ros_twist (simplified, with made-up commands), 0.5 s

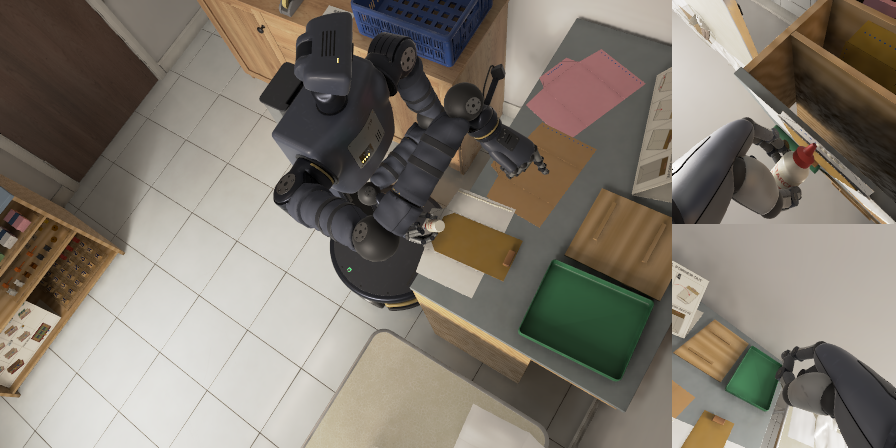R 508 35 1351, 0 0 -100, 100 0 0, 0, tips 33 78 95, 28 107 124, 6 40 64, -10 38 58, -22 37 54. L 291 -26 847, 85 51 -13, -44 83 34, 32, tips 14 -20 124, 24 -67 125, 6 -68 125, -10 -43 56, -22 -42 51. Base. Camera 717 -478 2454, -40 18 -90, 81 53 -25

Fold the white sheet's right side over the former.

right_twist: {linear: {x: 0.000, y: 0.000, z: 0.000}, angular: {x: 0.00, y: 0.00, z: 0.00}}
right_gripper: {position: 0.000}
right_thumb: {thumb_x: 0.000, thumb_y: 0.000, thumb_z: 0.000}
right_index: {index_x: 0.000, index_y: 0.000, index_z: 0.000}
right_middle: {middle_x: 0.000, middle_y: 0.000, middle_z: 0.000}
right_ring: {ring_x: 0.000, ring_y: 0.000, ring_z: 0.000}
right_little: {little_x: 0.000, little_y: 0.000, little_z: 0.000}
left_twist: {linear: {x: 0.004, y: -0.047, z: 0.001}, angular: {x: 0.00, y: 0.00, z: 0.00}}
left_gripper: {position: 0.018}
left_thumb: {thumb_x: 0.004, thumb_y: 0.005, thumb_z: 0.002}
left_index: {index_x: 0.001, index_y: -0.002, index_z: -0.001}
left_middle: {middle_x: 0.000, middle_y: 0.000, middle_z: 0.000}
left_ring: {ring_x: 0.000, ring_y: 0.000, ring_z: 0.000}
left_little: {little_x: 0.000, little_y: 0.000, little_z: 0.000}
cmd_vel: {linear: {x: 0.000, y: 0.000}, angular: {z: 0.000}}
